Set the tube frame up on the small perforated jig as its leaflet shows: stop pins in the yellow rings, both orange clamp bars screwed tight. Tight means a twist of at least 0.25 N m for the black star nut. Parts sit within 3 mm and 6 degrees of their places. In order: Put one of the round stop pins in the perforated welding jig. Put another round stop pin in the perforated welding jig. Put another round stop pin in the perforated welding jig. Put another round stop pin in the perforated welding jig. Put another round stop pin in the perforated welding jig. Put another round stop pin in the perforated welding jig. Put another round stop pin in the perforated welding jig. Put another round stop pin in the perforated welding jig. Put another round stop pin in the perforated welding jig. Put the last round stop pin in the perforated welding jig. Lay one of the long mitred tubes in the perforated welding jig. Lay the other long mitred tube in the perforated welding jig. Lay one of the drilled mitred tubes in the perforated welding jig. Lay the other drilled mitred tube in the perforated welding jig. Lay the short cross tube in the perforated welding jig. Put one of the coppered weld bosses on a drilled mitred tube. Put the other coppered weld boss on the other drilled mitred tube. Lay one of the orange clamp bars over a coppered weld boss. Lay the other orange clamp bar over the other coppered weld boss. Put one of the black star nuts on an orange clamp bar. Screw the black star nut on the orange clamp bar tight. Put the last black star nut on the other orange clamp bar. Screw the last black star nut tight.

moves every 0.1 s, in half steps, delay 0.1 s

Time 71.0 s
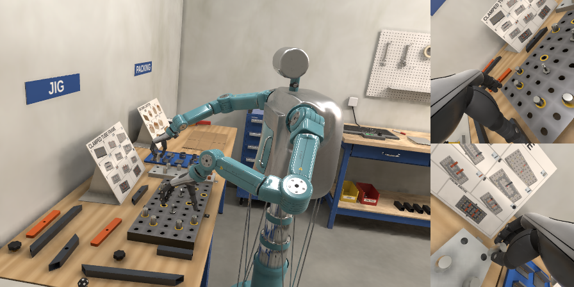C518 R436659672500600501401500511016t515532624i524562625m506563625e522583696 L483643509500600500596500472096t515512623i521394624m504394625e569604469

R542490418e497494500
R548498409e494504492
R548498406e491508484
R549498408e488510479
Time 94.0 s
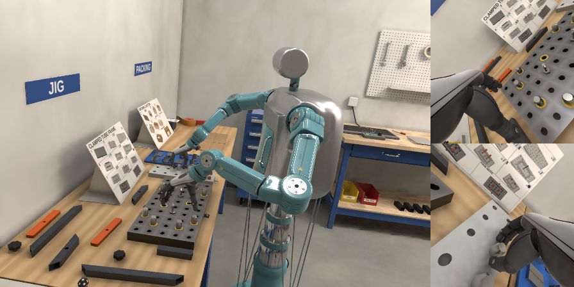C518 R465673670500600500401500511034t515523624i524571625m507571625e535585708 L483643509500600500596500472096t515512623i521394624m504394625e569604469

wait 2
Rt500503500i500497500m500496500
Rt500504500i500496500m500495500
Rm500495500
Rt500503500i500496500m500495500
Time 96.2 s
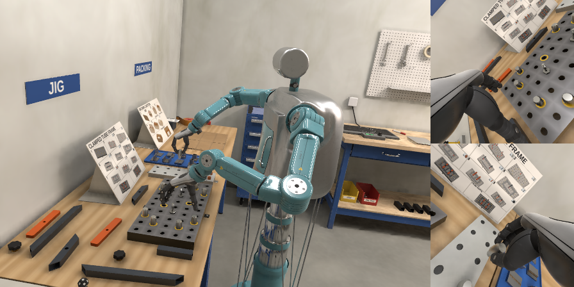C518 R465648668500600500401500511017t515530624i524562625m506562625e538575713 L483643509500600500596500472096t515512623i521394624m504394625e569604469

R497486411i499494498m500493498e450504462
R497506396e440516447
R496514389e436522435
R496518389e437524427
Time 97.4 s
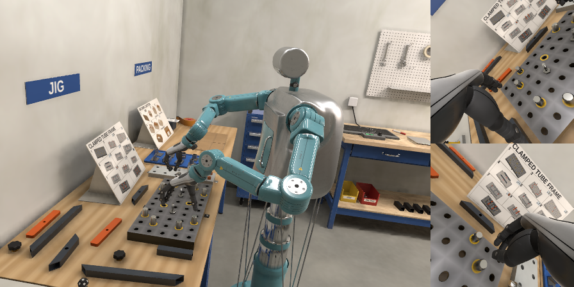C518 R463652611500600500401500511005t515536624i524558625m507555625e511584675 L482643509500600500596500472096t515512623i521394624m504394625e569604469

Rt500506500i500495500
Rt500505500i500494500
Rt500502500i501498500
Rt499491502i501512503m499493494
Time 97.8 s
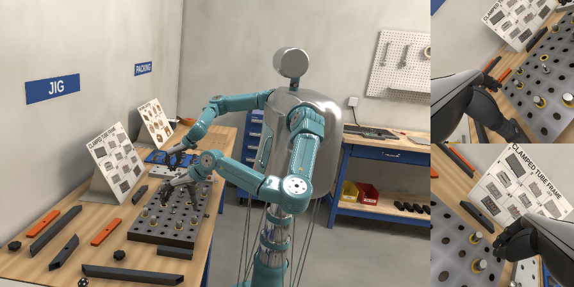C518 R463652611500600500401500511000t515541625i524553626m507552625e511584676 L483643509500600500596500472096t515512623i521394624m504394625e569604469

R500500500t499475503i498532503m498487478
Rt498457500i496541501m498488462
Rt501464499i493537496m500499459
Rt501471496i493524495m501504476
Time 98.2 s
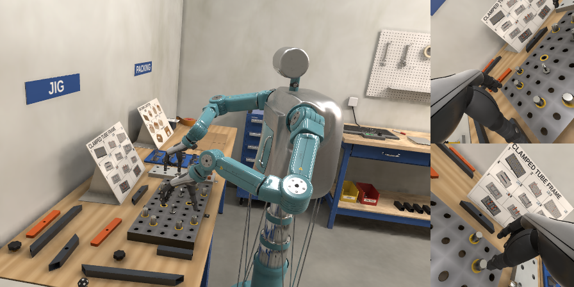C518 R463652611500600500401500511038t514509627i522588628m505537593e511584676 L483643509500600500596500472096t515512623i521394624m504394625e569604469

Rt501484496i494512496
Ri497504498m501502497
Rm501502497
Rt500504501i500493502
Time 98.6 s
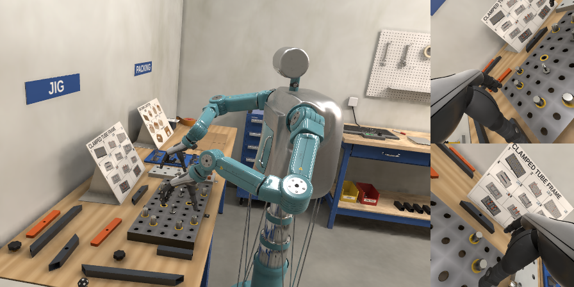C518 R463652611500600500401500511070t515488623i515605624m506543576e511584676 L483643509500600500596500472096t515512623i521394624m504394625e569604469

R501502512496500501500t500510502i500487502
R502504523490500503500t500515501i500483501
R505506534485502503500t500513500
R507508540482502506500t500509500i500490500
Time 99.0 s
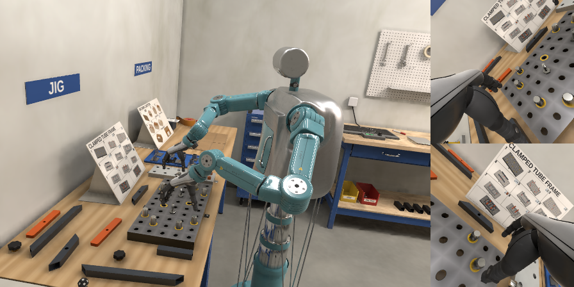C518 R463653614499600495401499511051t515501625i515589626m506544574e512584679 L483643509500600500596500472096t515512623i521394624m504394625e569604469

R506510545480502507500t500510500i500488500
R504512546479500505500t500512500i500488500
R504512546479500505500t500510500i500495500
R507510547479500505500t500504500e542500554
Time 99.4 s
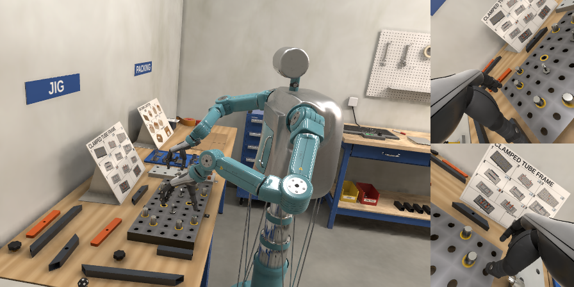C518 R464655623495598481401497512031t515514625i515576625m506544574e520586692 L483643509500600500596500472096t515512623i521394624m504394625e569604469

R507510547479500505500i500495499m500500499
R504510546479500505500i500498500m499500500
R504510546480502507500t500504500i500498500
R504510546480502507500t500505499i500498500
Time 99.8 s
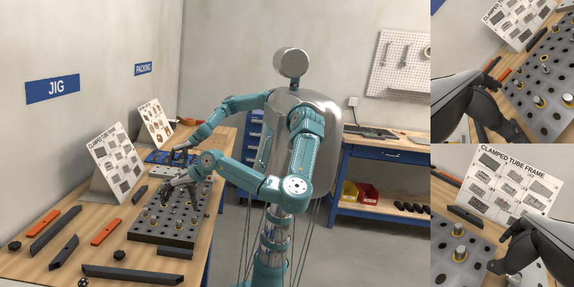C518 R465657633491594466401495513028t515516625i515573625m506544574e529587702 L483643509500600500596500472096t515512623i521394624m504394625e569604469

R507512547480500507500t500502500i499500500
R504512546477500506500t500502500i500498500m501500500
R506512545477500506500i500501500
R506512545480500507500t500501500
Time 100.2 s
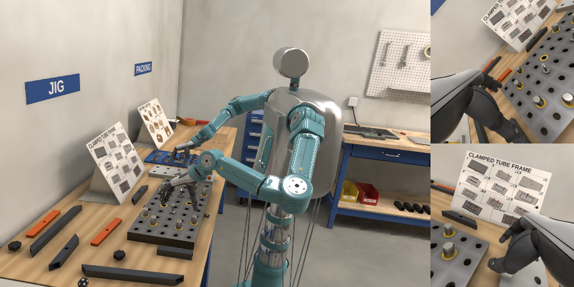C518 R466659641487588454401493514024t515519625i515573625m506544574e539588710 L483643509500600500596500472096t515512623i521394624m504394625e569604469

R504520536485500506500
R503528528488500504500
R502530516
R502526506
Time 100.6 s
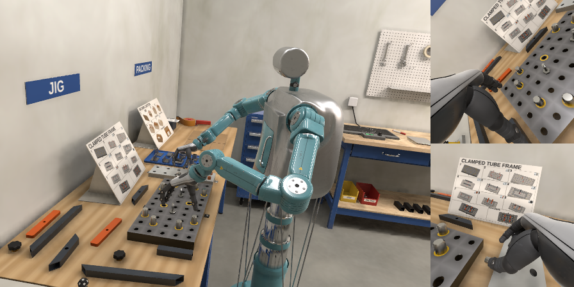C518 R467663649483581444402490515023t515520625i515573625m507544574e546591713 L483643509500600500596500472096t515512623i521394624m504394625e569604469

R502516499
hold
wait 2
R500502500t500501500
R499506498t500505499i500496499
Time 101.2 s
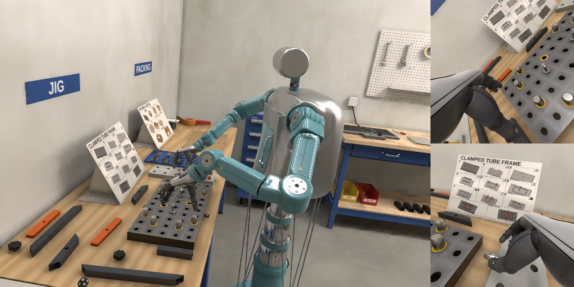C518 R467666649483581444402490515023t515520625i515574625m507544574e547594713 L483643509500600500596500472096t515512623i521394624m504394625e569604469

R497510500t500502500i500499500
R498512501t500502500i500499500
R500512500t500499500i500501500
R500512500t500502500i500499500
